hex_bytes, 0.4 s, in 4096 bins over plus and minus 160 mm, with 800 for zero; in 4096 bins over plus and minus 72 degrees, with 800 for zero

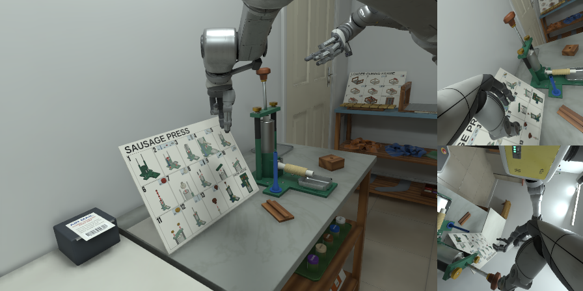R 337 28 1045, -90 44 -3, 4 1 -100, 79, tips 11 3 134, 26 98 135, 7 99 135, -11 44 71. L 10 179 769, 1 100 -1, 8 -1 -100, 45, tips 14 -20 134, 26 -82 136, 6 -81 135, -10 -43 71. Base. Camera 1202, -2 30 96, 100 7 0

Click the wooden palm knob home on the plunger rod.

7687FB8BE82F8B285C5CE80384E8067FE7C18097FF7DD80080080080080080080080080080090D800800800800800800800800800800800800800800800
